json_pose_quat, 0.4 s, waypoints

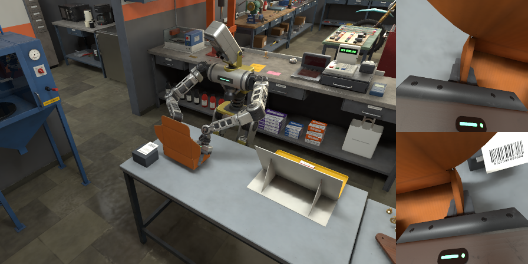R 555 -116 858, 47 1 -88, 1 -100 0, 9. L 553 120 859, 46 0 -89, 1 -100 0, 9. Base. Camera 1465 894 1883, -63 -53 -56, -63 78 -3
{"right": {"position": [0.555, -0.116, 0.858], "rotation": [0.002, -0.971, -0.004, -0.240], "gripper": 0.009}, "left": {"position": [0.553, 0.120, 0.859], "rotation": [0.000, -0.971, -0.005, -0.238], "gripper": 0.009}, "base": [0.000, 0.000, 0.000]}

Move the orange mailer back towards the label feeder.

{"right": {"position": [0.553, -0.116, 0.860], "rotation": [0.003, -0.970, -0.007, -0.242], "gripper": 0.004}, "left": {"position": [0.552, 0.120, 0.860], "rotation": [0.003, -0.971, -0.009, -0.239], "gripper": 0.000}, "base": [-0.002, 0.000, 0.000]}
